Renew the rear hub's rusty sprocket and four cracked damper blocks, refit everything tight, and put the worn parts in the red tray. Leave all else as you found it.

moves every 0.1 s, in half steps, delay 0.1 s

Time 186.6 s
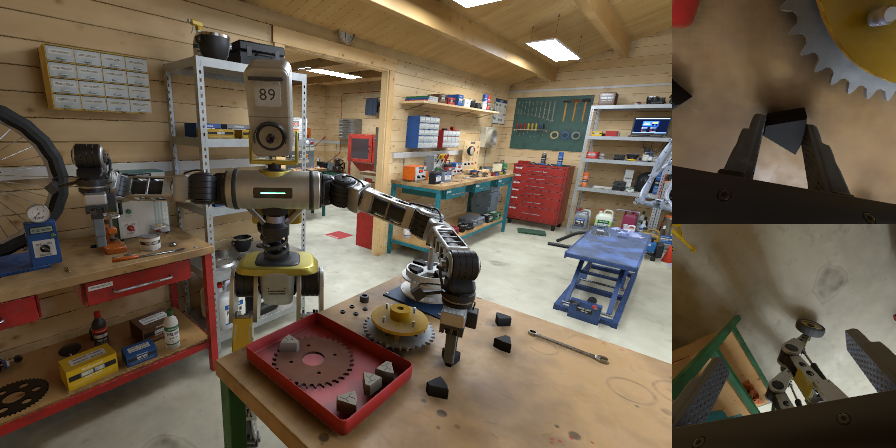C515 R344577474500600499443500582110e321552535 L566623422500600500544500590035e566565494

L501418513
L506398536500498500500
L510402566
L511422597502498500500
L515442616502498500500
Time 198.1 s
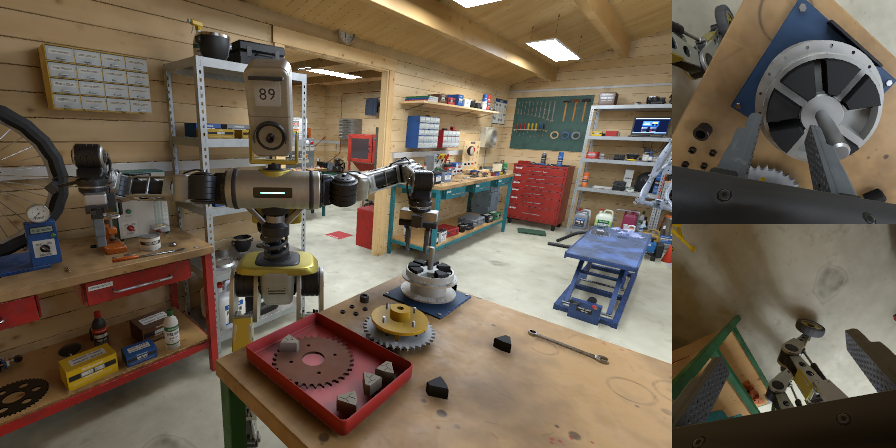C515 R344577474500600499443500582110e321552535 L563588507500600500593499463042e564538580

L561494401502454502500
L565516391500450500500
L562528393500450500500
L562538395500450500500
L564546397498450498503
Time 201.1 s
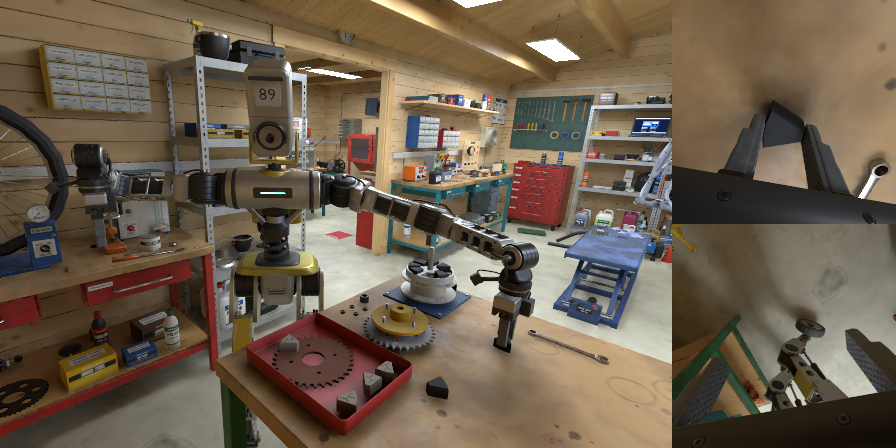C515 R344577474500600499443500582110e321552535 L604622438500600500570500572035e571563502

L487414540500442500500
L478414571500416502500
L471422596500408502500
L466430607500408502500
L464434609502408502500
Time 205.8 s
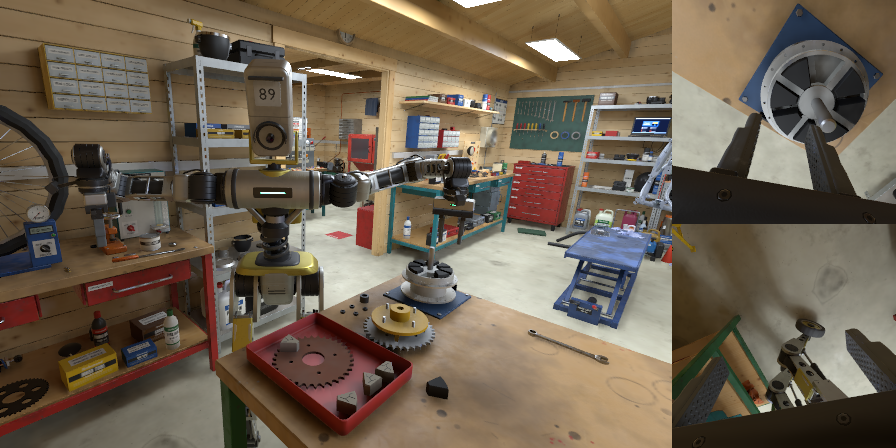C515 R344577474500600499443500582110e321552535 L585580499500600500408500539042e570535569

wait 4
L498502500
hold
L500500500
hold
hold
B500500492
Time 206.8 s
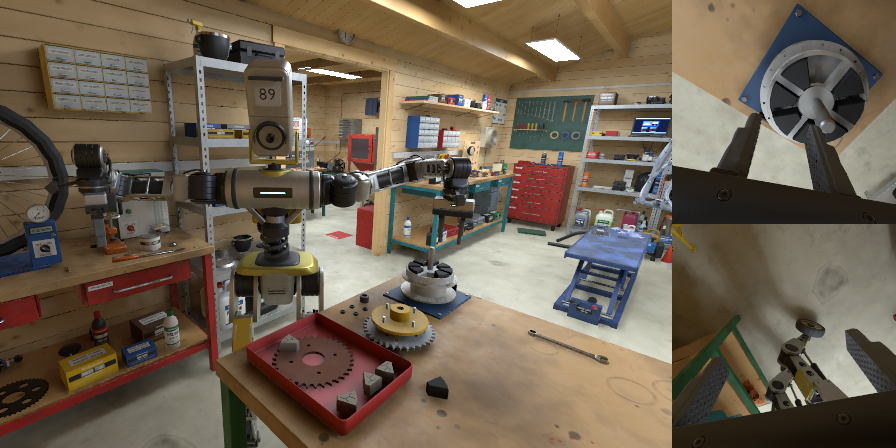C515 R344577474500600499443500582110e321552535 L585580499500600500408500539042e570535569

B500500475
B500500458
R498500502 L498500498 B500500451
B500500455
B500500470
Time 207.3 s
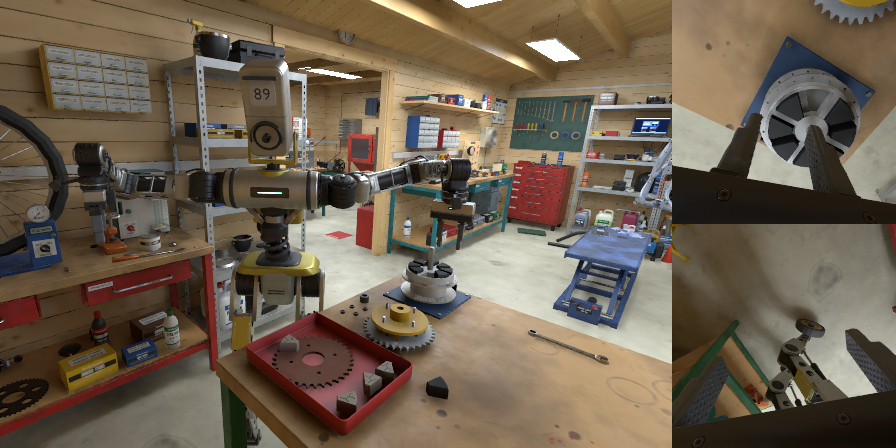C515 R337577485500600500451500587110e321552549 L579580485500600500413500549042e573535556

hold
R502500498 L502500502
hold
hold
hold
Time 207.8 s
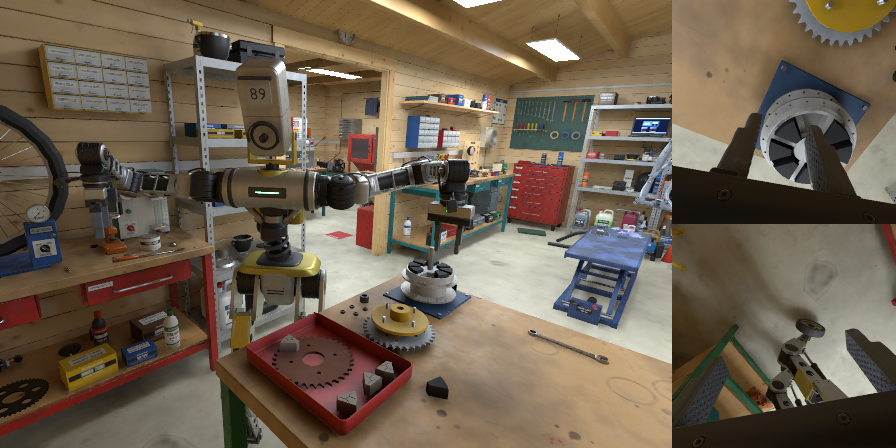C515 R334577491500600499456500590110e321552555 L576580478500600500415500553042e573534550

L488514461500534500500
L477526419500570500503
L469536391500594500500
L465540382500604500500
L463542379500608500500
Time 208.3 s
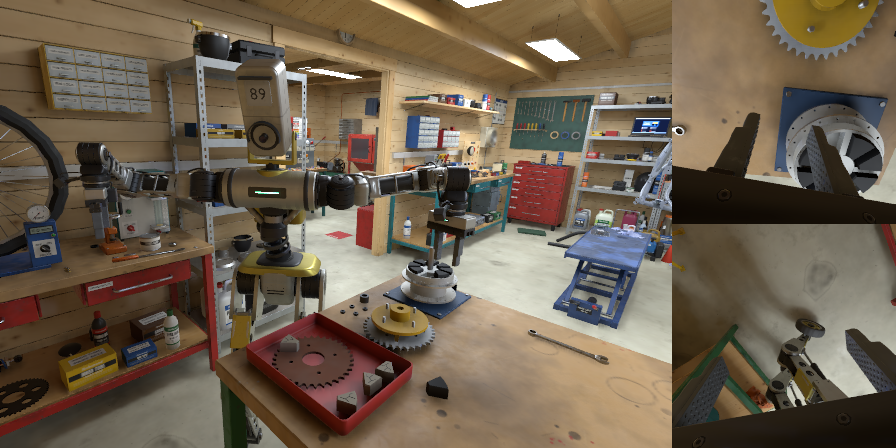C515 R334577491500600500456500590110e321552555 L572585464500600500446500584045e577539535

L463542377498608500503
L464542375498608498500
L464540375498608498500e464550375
L462540375498608500500e451536379
L464538375498608500500e439530386
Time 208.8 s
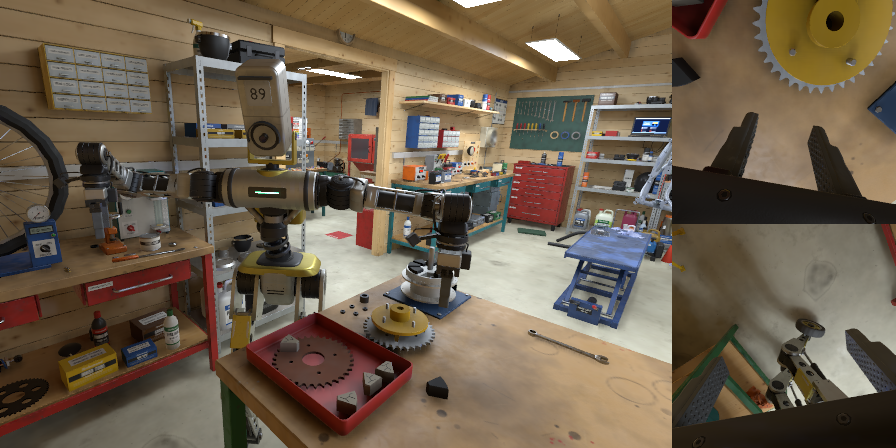C515 R334577491499600499456500590110e321552555 L563595434500600501533500595048e573555501

L463542377498608498500
L466540384498604498500
L475538410498580500500
L484534441498552500500
L496520472496524499500
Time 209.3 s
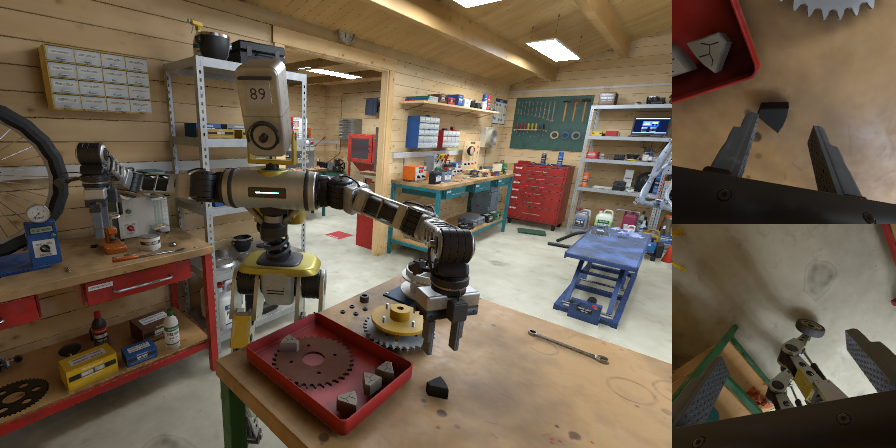C515 R334577491500600500456500590110e321552555 L552607401499600501598500521048e554560472

L500506490
L504500499498500498500
hold
L500504500
L500532500500498500500
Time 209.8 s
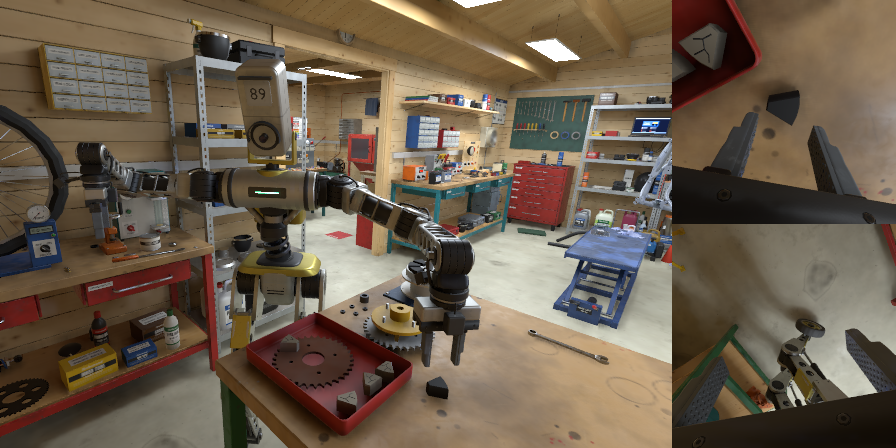C515 R334577491500600500456500590110e321552555 L552610397501600500599499510048e550560469

L500560502
L500564500500498500500
L500550500
L500528500
L500508500500500500460
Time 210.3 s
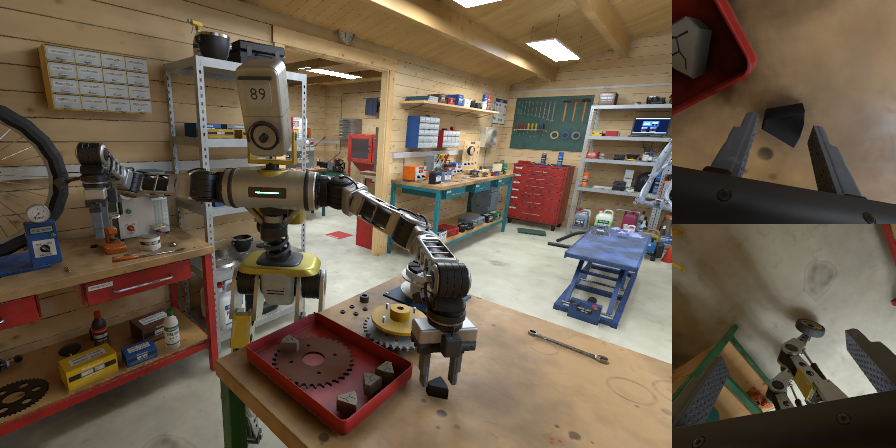C515 R334577491500600500456500590110e321552555 L552622398501600500599499512048e549565470

L500500500500500500460
L500500500500500500460
L500500500500500500490
L500494500500500500490
L500468500500504500490
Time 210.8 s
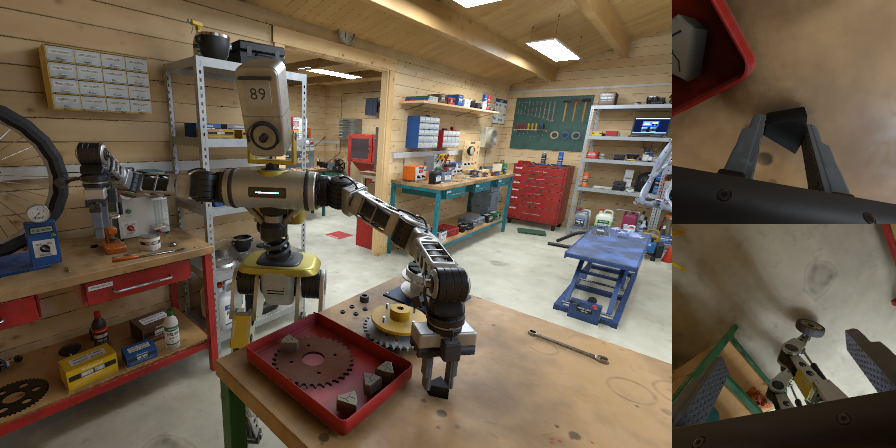C515 R334577491500600500456500590110e321552555 L551623397501600500599499512035e549566470

L501438506500512500500
L506422536500538502500
L513422572500562500500
L519434600502572500500
L521446617502574500500
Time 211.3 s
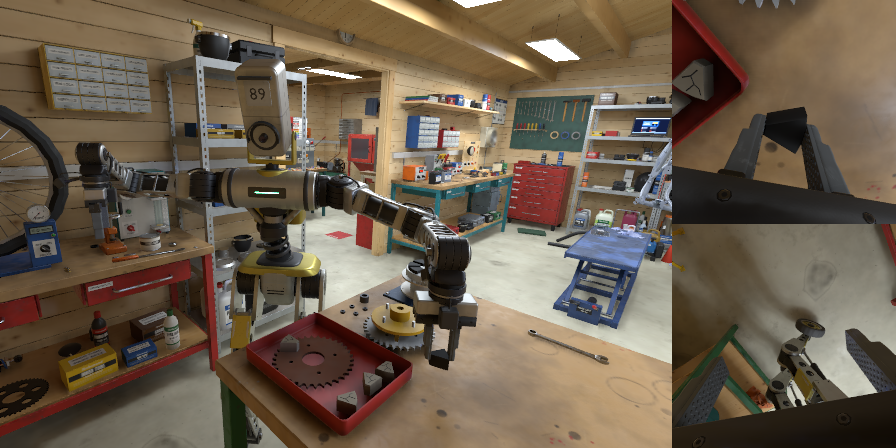C515 R334577491500600500456500590110e321552555 L553608405501600499599499486035e558561477

L522456624502574502500
L522458626503572503500
L522460626504572501500
L522460626502572500500
L523460626502574502500
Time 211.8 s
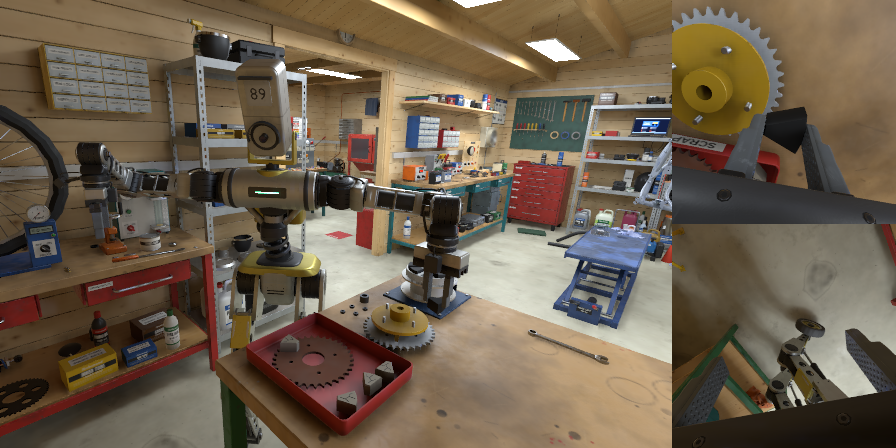C515 R334577491500600500456500590110e321552555 L559595437501600499568499427035e575552507

L523462626502574500500
L522460626502572500500e492452629
L522460626502572500500e479464633
L522460624502572502500e467476630
L521464619502570502500
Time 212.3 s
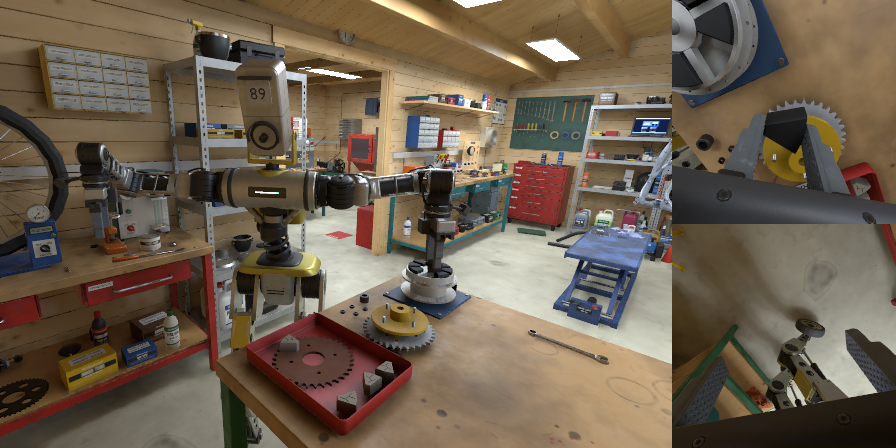C515 R334577491500600500456500590110e321552555 L565585471501600499508499400035e576539542

L516478596502560500500
L512494566502546500500
L507500532502526500500
L504500511
hold
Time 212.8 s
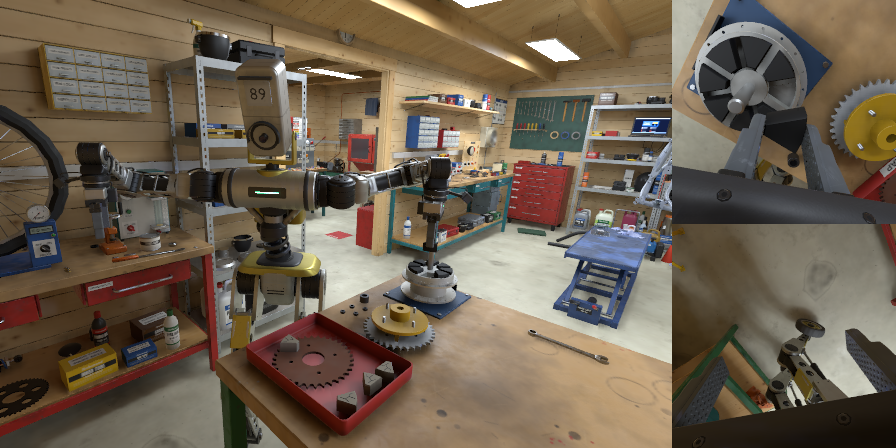C515 R334577491500600500456500590110e321552555 L569580492500600500461500408035e567538563

hold
L502532498
L504564499
L504574501
L500568500e500508502
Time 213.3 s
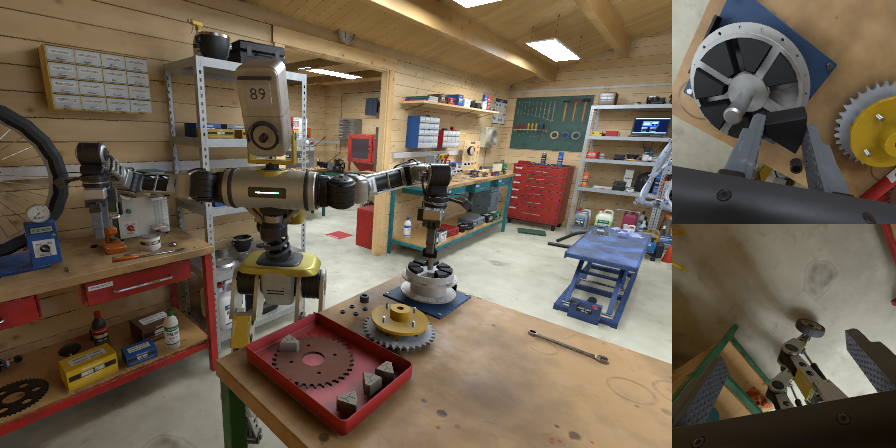C515 R334577491500600500456500590110e321552555 L570587492500600500461500408035e567538564

L500554500e500506498
L500538498e502508500
L500526500e502506500
L498520500e501498496
L498518502e500500500
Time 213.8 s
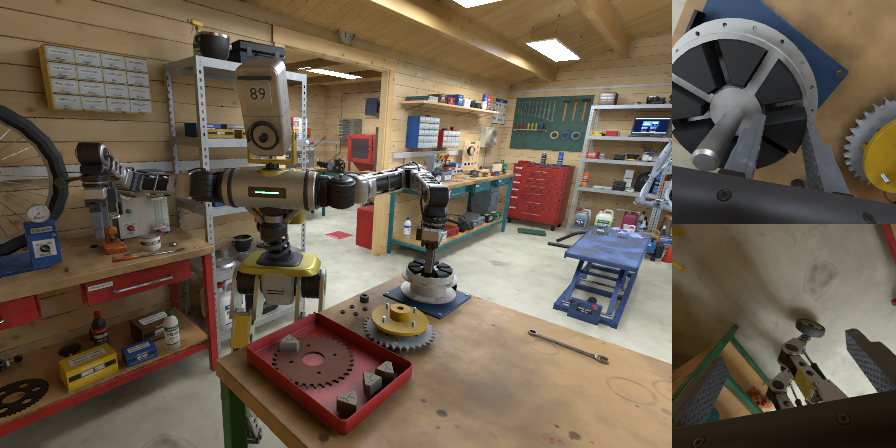C515 R334577491500600499456500590110e321552556 L570600492500600500461500408035e567540564

L498514502
L498510500
L498508500
hold
L500502500
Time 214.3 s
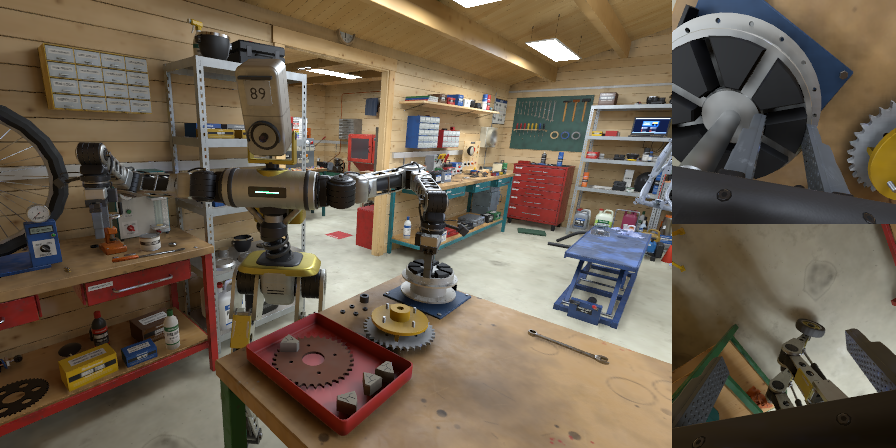C515 R334577491500600499456500590110e321552556 L569603492500600500461500408035e568540564

hold
hold
L500502500500500500510
L500502500500500500507
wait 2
L500482500
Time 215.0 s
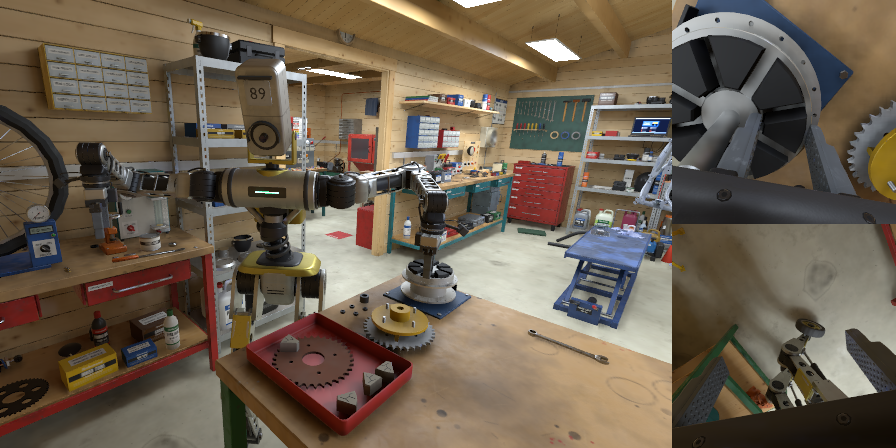C515 R334577491500600500456500590110e321552556 L569604492500600500461500408042e568540564

L500444500
L497412493500498500505
L489398483
L471426455500496500507e528502449
L450484419500492500500e543510409
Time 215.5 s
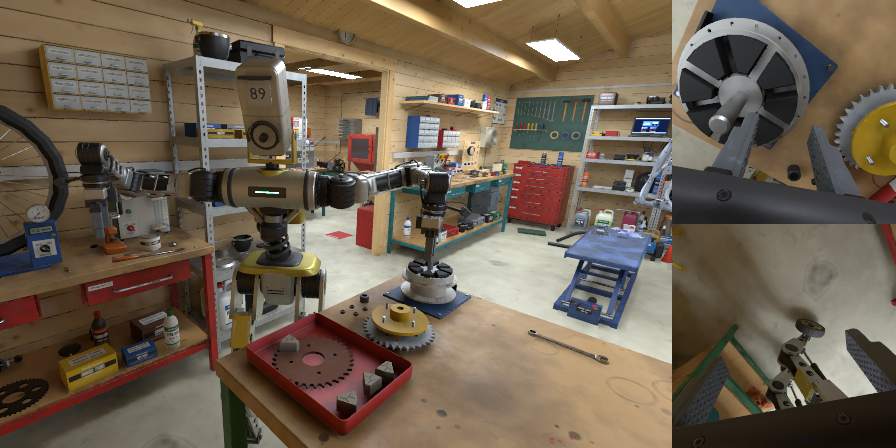C515 R334577491500600499456500590110e321552556 L569590491500600500462500408047e568538563

L435528394502490500507
L429542386502490500500
L426542388500490500506
L428542390498490500500
L439542405498492500503
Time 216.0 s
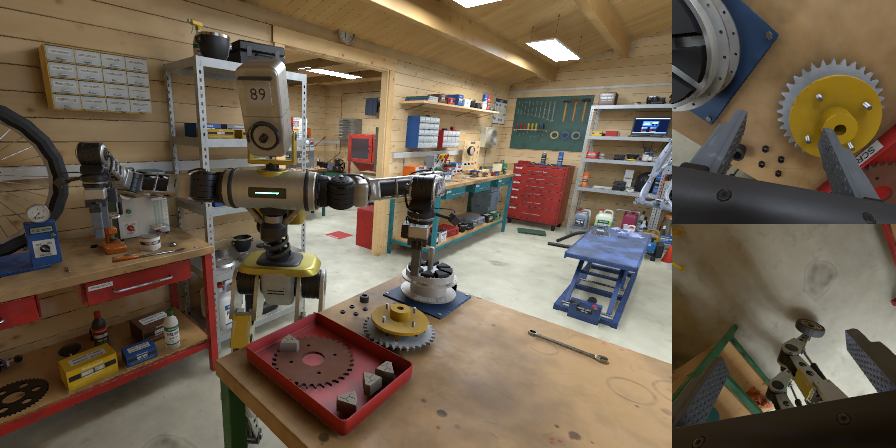C515 R334577491499600500456500590110e321552555 L552591465500600501470501405067e578543531

L458540431498494500500
L476530460
L491514484
hold
hold
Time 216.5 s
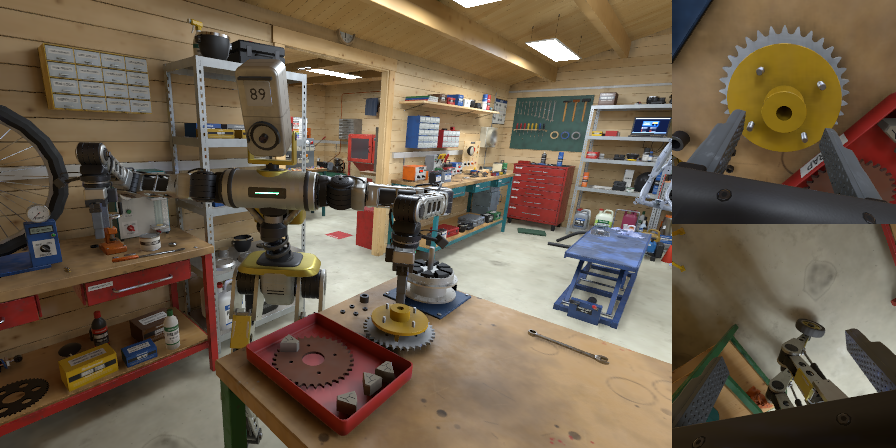C515 R334577491500600500456500590110e321552555 L542600449501600501474501403070e577551511

hold
hold
L500522500
L500544500500500502500
L500552500
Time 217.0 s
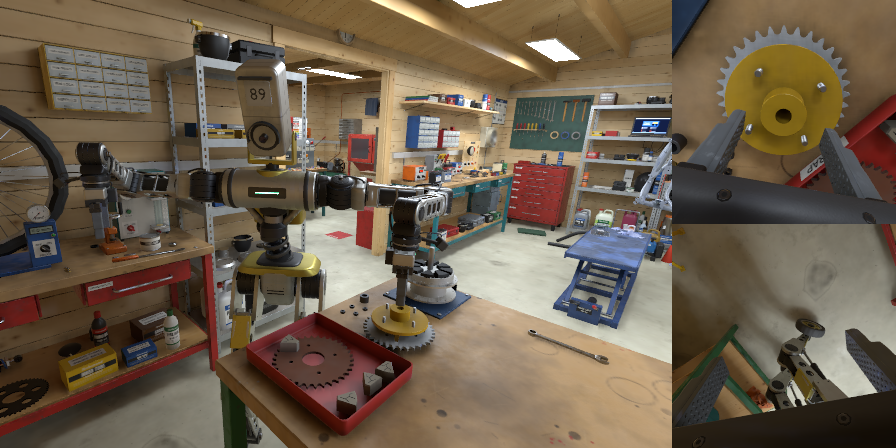C515 R334577491500600500456500590110e321552555 L542603449500600500474500403070e577551512

L500546500
L498540500
L500532500
L500518500
L500506500
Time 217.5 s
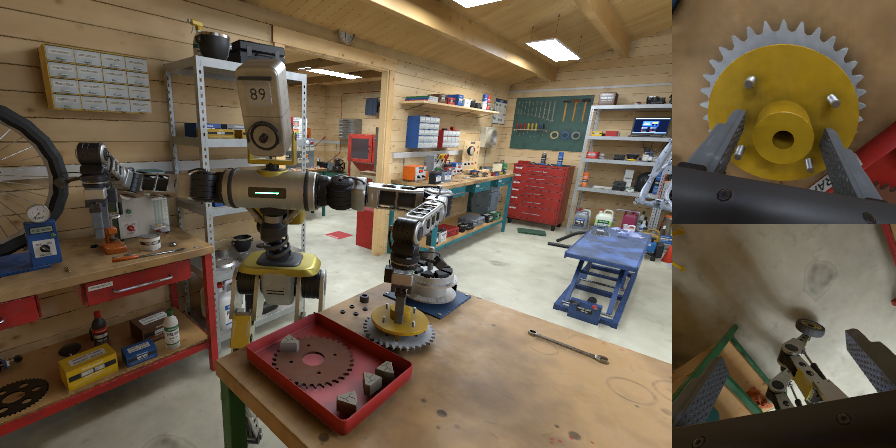C515 R334577491500600500456500590110e321552555 L542614449500600500474500403070e577552512

hold
hold
L500500500500500500460
L500500500500500500460
L500500500500500500460
L500500500500500500490
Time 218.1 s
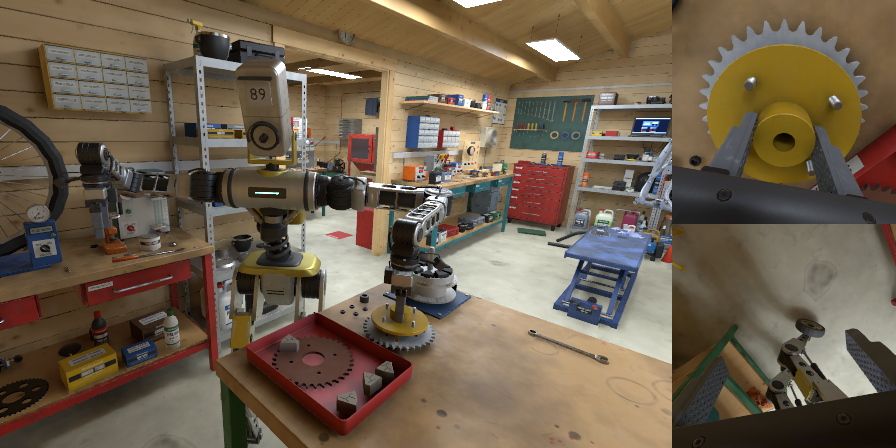C515 R334577491500600500456500590110e321552555 L542614449500600500474500403050e577553512

L500494500500500500490
L502470502500500500490
L505440505
L513418523498496500500
L524408540498492500500
L532408552500490500500
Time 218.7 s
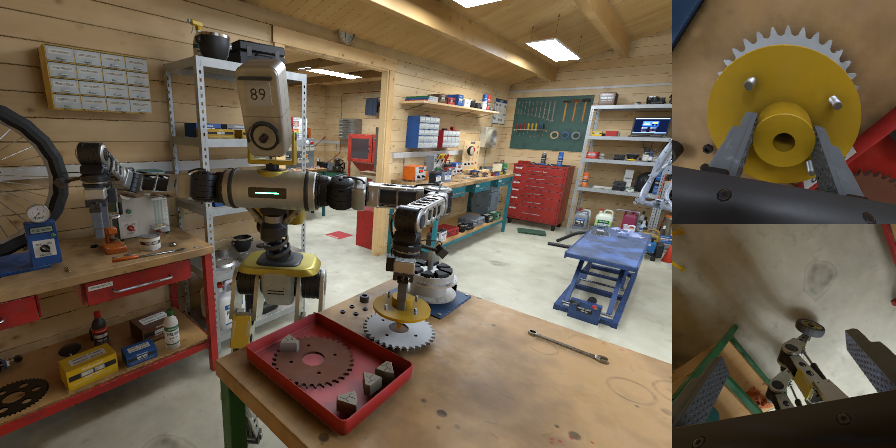C515 R334577491500600500456500590110e321552555 L543604451500600500475500403050e577550515

L532414558500490500500
L537424565500488500500e499476571
L542434571500488500500e495482581
L546446578500488500500e488486590
L549456583502490500500e479474596
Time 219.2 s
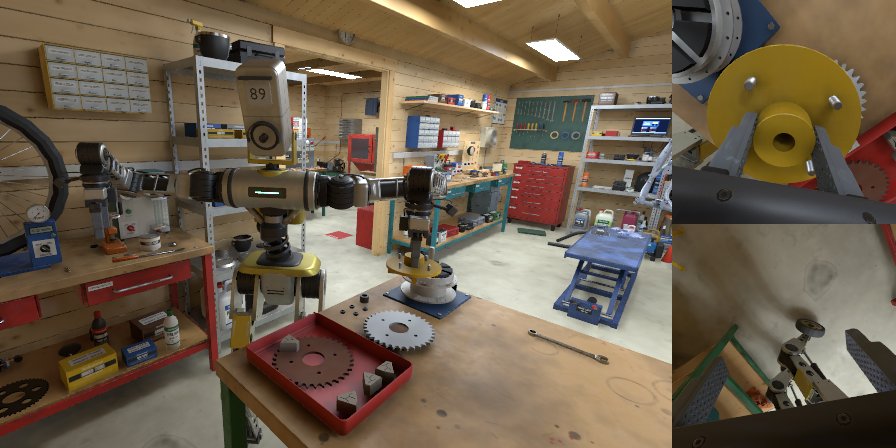C515 R334577491500600500456500590110e321552555 L553583467500600499485499401050e578543534

L549462586502490500500e465454603
L551466587500488500500e455454603
L552476587500488498500e452474598
L552488587500490498500
L544496577500490500500
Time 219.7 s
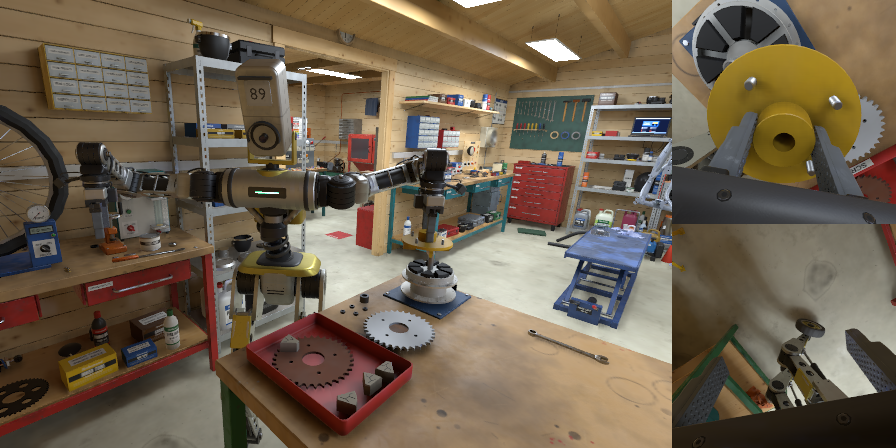C515 R334577491500600500456500590110e321552555 L566574490500600500495500400050e568534561

L535496563500492500500
L519496535
L506496511
hold
L500496500
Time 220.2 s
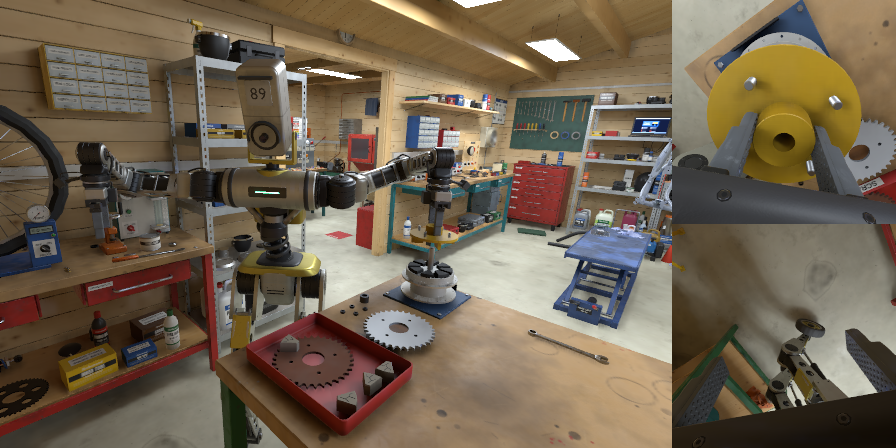C515 R334577491500600500456500590110e321552555 L574574503500600500500500400050e561535573

L500498500
L500512500500498500500
L500528500
L500538500
L498542500
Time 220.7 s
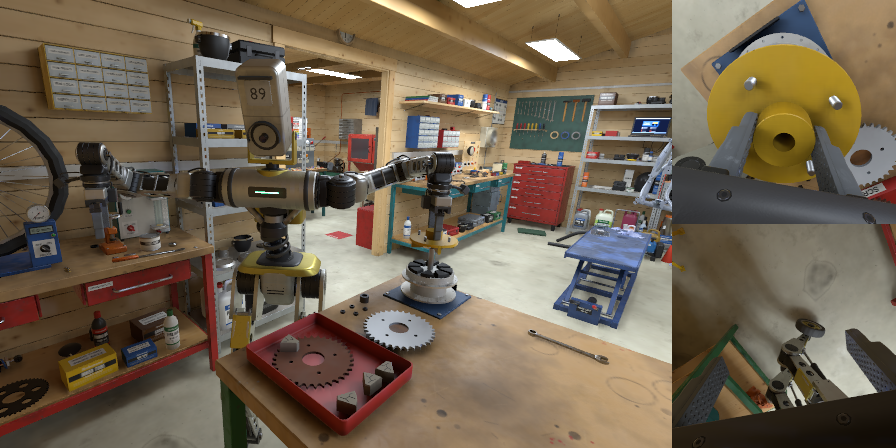C515 R334577491499600500456500590110e321552555 L574579503500600500501500400050e560535573

L498542500
L498542500
L498540500
L500538500
L500530500500500502500
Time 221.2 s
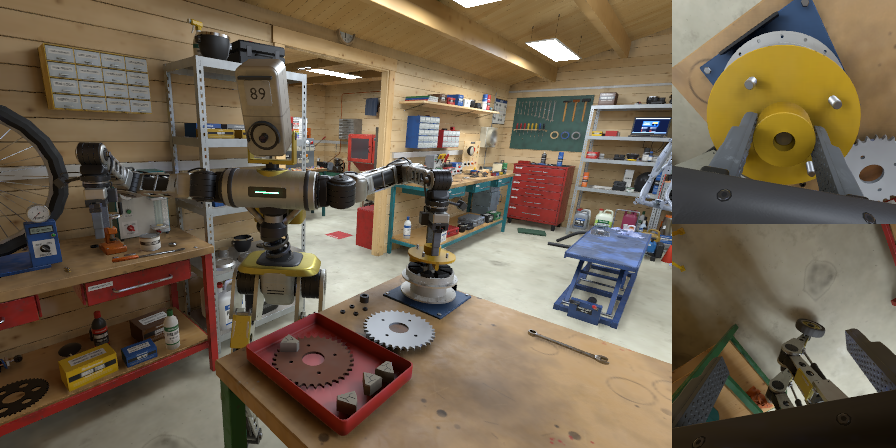C515 R334577491500600500456500590110e321552555 L574591503500600500501500400050e560537574

L500524500e502512498
L500522500
L500522500
L500512500
hold
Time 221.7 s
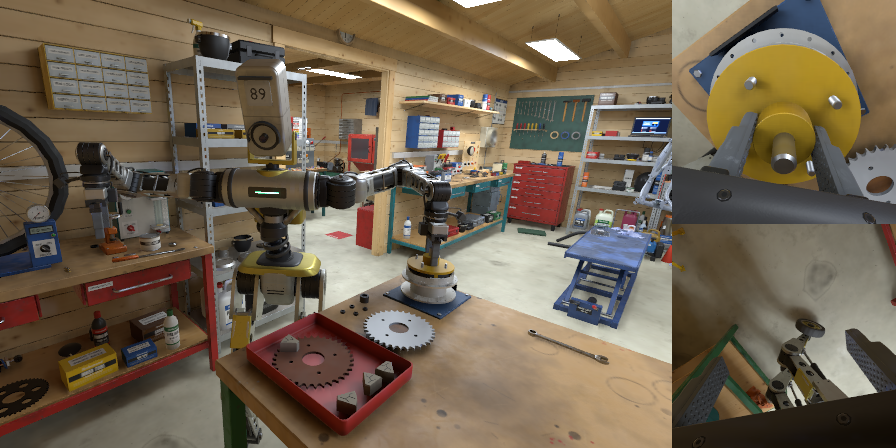C515 R334577491500600500456500590110e321552555 L574598503500600500501500400050e560539574

hold
L500502500500500500516
hold
hold
hold
L500480500
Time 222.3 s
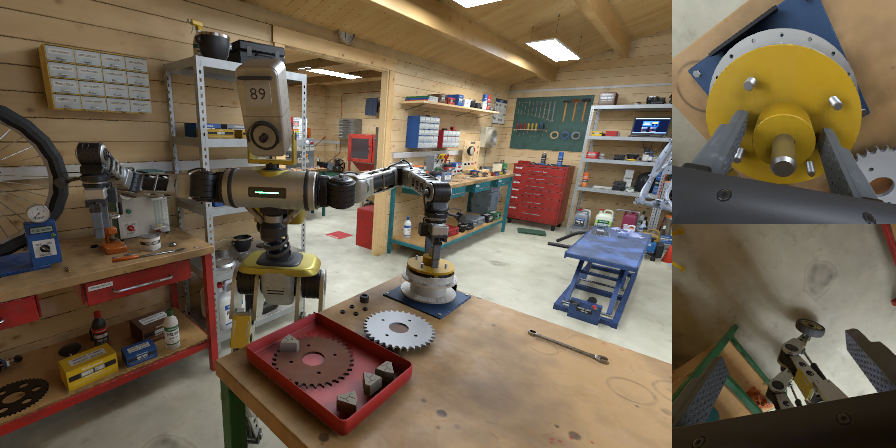C515 R334577491500600500456500590110e321552555 L574598503500600500501500400066e560539574

L500444500
L500422500
L500418500e500488498
L500436500e503494495
L500470500
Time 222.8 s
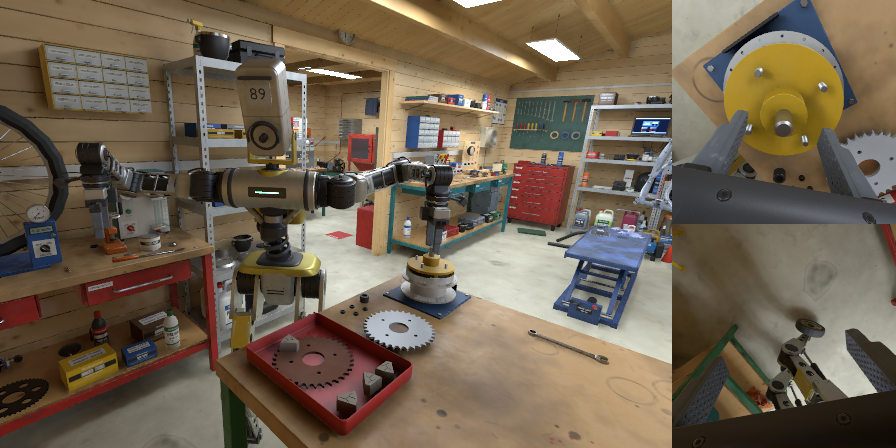C515 R334577491500600500456500590110e321552555 L574584503500600500501500400066e560537574

L500494500
hold
hold
B500500502
B500500509
B500500518
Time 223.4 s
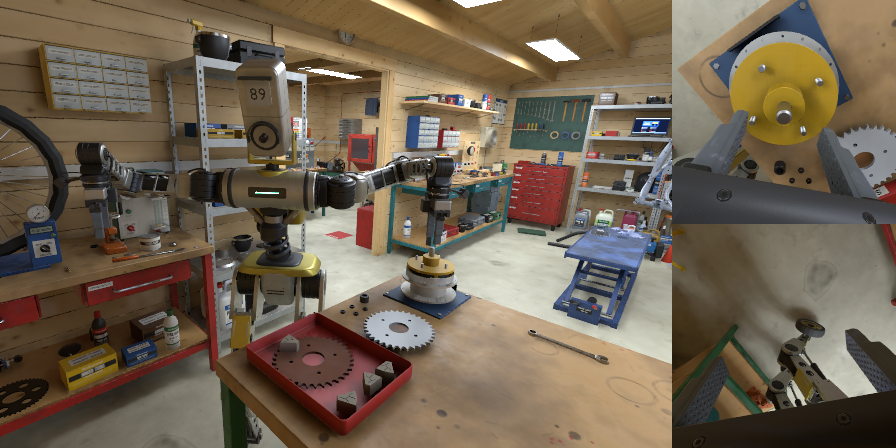C515 R334577491500600500456500590110e321552555 L574580504500600500501500400066e560536574

B500500528
R500500498 L500500502 B500500537
B500500545
B500500553
L502500500 B500500560
